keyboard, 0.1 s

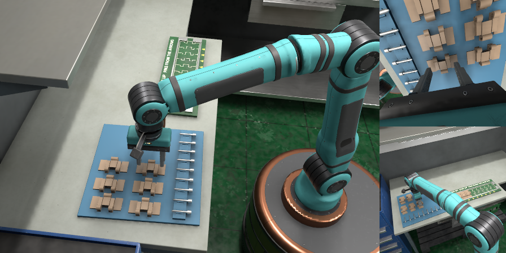R -69 849 649, 0 100 0, -100 0 6, 54. Camera 896, 4 73 68, 100 -5 0

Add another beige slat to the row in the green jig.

> f3
